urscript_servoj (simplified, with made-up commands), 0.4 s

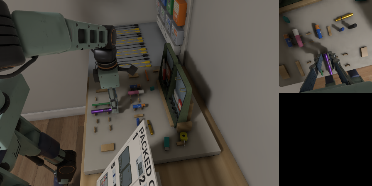R joints 47 61 74 125 106 -62 71, 415 67 62, 1 -1 -100, -1 -100 1, 28. Torso joints 409. Base. Camera 449 -481 618, 8 73 -68, 99 -15 -4
servoj([0.8203, 1.0708, 1.2952, 2.1786, 1.8557, -1.0908, 1.2315])
rq_move(203)
set_torso([0.409])
set_base([0.000, 0.000, 0.0000])

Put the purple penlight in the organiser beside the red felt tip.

servoj([0.8171, 1.0748, 1.2843, 2.1825, 1.8430, -1.0820, 1.2337])
set_base([0.000, 0.000, -0.0002])
